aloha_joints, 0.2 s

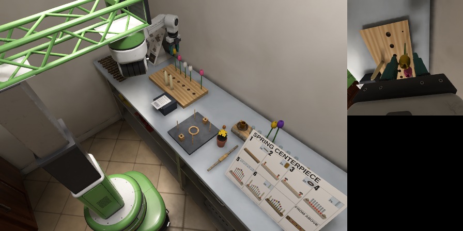R joints -65 75 82 45 -74 -84 111, 830 400 204, 0 0 -100, 100 0 0, 42. Torso joints 603. Base. Camera 51 -693 1057, 35 55 -76, 79 -61 -8
[-1.139, 1.305, 1.440, 0.781, -1.291, -1.471, 1.932, 0.45, 0.603, 0.000, 0.000, 0.000]

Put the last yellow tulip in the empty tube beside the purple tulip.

[-1.138, 1.305, 1.439, 0.777, -1.291, -1.470, 1.934, 0.28, 0.603, 0.000, 0.000, 0.000]
